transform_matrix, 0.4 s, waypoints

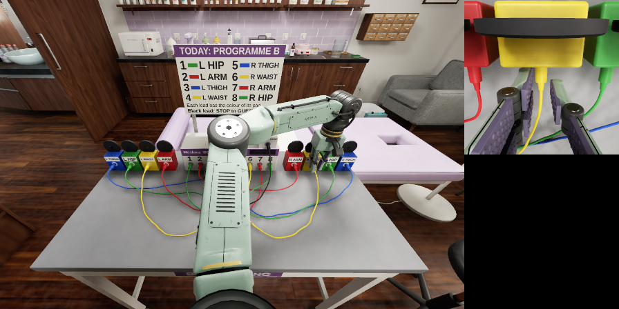R 728 -323 63, 3 0 -100, -1 -100 0, 18. Base. Head 0 39. Camera 242 0 512, 78 0 -63, 0 -100 0
matrix: 1.000 -0.006 0.026 0.728 -0.006 -1.000 -0.003 -0.323 0.026 0.002 -1.000 0.063; gripper: 0.018
base: 0.000 0.000 0.000
head: -0.001 0.680

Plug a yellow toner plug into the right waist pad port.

matrix: 1.000 -0.005 0.031 0.677 -0.004 -1.000 -0.003 -0.334 0.031 0.002 -1.000 0.118; gripper: 0.058
